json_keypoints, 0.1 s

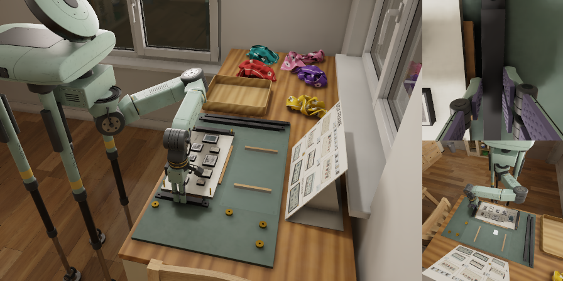R 568 -167 41, 0 0 -100, 0 -100 0, 21. Base. Camera 909 -988 922, -22 78 -59, 97 26 -2
{"arm": {"points": [568.3, -167.7, 161.2, 568.1, -146.7, 41.2, 568.1, -188.0, 41.1]}, "base": [0.0, 0.0, 0.000]}

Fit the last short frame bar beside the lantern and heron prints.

{"arm": {"points": [568.5, -166.6, 182.2, 568.3, -150.6, 62.2, 568.2, -182.1, 62.1]}}
